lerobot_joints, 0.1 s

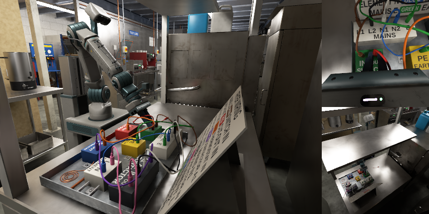R joints 75 25 52 118 -4 13 -30, 551 -230 81, 61 -1 -79, 1 -100 2, 11. Torso joints 438. Base. Camera 865 -839 356, -39 88 -28, 91 41 1
{"j1.pos": 75.3, "j2.pos": 25.5, "j3.pos": 51.6, "j4.pos": 117.7, "j5.pos": -4.1, "j6.pos": 12.6, "j7.pos": -29.5, "grip.pos": 10, "t1.pos": 437.8, "forward.pos": 0.0, "left.pos": 0.0, "turn_left.pos": 0.0}

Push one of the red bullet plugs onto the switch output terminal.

{"j1.pos": 75.4, "j2.pos": 25.7, "j3.pos": 51.6, "j4.pos": 117.9, "j5.pos": -4.2, "j6.pos": 12.5, "j7.pos": -29.6, "grip.pos": 0, "t1.pos": 437.0, "forward.pos": 0.0, "left.pos": 0.0, "turn_left.pos": 0.0}
